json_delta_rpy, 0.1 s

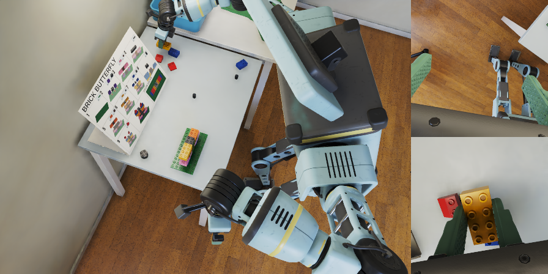R 570 -543 806, 16 -7 -98, -36 -93 1, 30. L 386 355 1176, 0 0 -100, 0 -100 0, 110. Base. Camera 458 553 2023, -6 -45 -89, -100 2 5

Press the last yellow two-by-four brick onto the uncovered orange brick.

{"right": {"position": {"x": -13.8, "y": 20.0, "z": 7.0}, "rotation": {"roll": 0.2, "pitch": 0.0, "yaw": 4.5}, "grip": 0.16}}
